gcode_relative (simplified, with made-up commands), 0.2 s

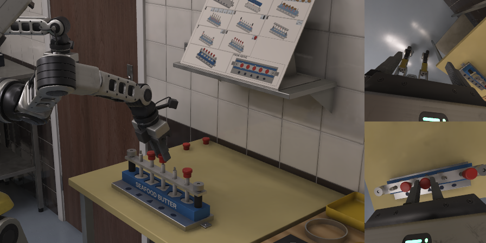R 222 -520 150, 35 -17 -92, -42 -91 0, 25. L 401 -48 248, 0 0 -100, 0 -100 0, 110. Base. Camera -1106 -1205 757, 86 40 -32, 43 -90 0

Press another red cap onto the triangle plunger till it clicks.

T1 G91 G1 X-0.1 Y0.0 Z-1.9 A0.0 B0.0 C0.0 S0.4
